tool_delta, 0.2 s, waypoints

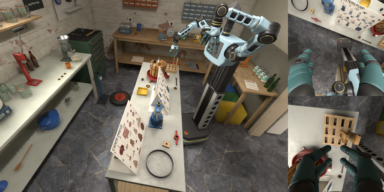R 409 795 1705, 0 100 -1, 100 0 -6, 21, tips 19 -19 131, 19 18 131, -19 18 131, -19 -19 131. L 459 376 960, 0 100 0, -20 0 98, 112, tips 19 66 131, 19 -66 131, -19 -66 131, -19 66 131. Base. Camera 1022, 4 66 75, 100 -6 0

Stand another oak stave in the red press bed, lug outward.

R500501505500500499501r500500500 L499500500500500500500r500500500 B500500500
